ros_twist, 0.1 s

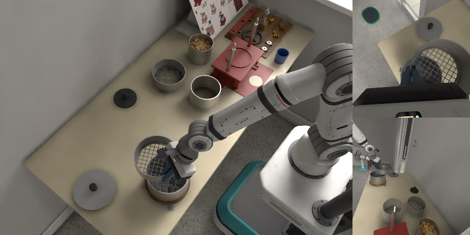R 395 438 932, 19 43 -88, 91 -41 0, 5. Camera 170 702 1879, 31 -41 -86, -76 -65 4

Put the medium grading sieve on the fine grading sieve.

twist: {linear: {x: -0.105, y: -0.011, z: -0.037}, angular: {x: 0.00, y: 0.00, z: 0.00}}
gripper: {position: 0.000}
